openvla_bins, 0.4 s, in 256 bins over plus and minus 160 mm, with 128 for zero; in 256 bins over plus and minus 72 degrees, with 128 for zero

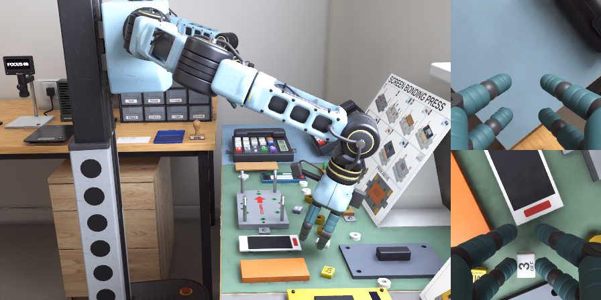R 174 165 911, -27 86 43, 38 -31 87, 14, tips 19 -15 131, 19 15 131, -19 16 131, -19 -16 131. L 58 -172 1686, 25 96 12, -64 26 -72, 25, tips 19 20 131, 19 -21 131, -19 -21 131, -19 20 131. Base. Camera 501, -2 -94 -33

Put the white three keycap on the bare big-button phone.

117 80 189 127 97 118 31 128 128 128 128 128 128 128 127 128 128 129 128 128 128 128 128 128 128 56 128 128 128 128 128 128 128 128 128 128 128 128 128 128 128
